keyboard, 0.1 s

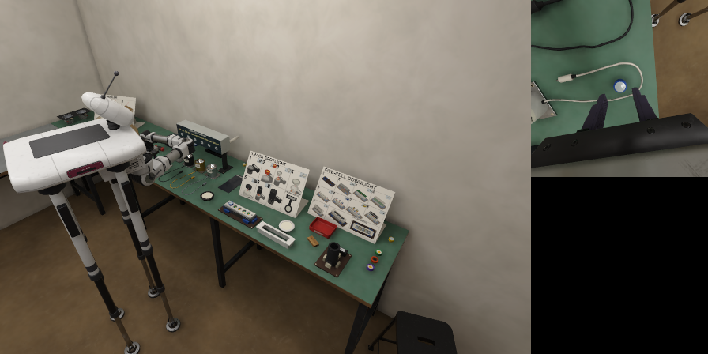R -809 1179 1859, 1 100 0, -61 0 -80, 44. Base. Camera 1247, 0 57 82, 100 0 0

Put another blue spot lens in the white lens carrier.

> f10
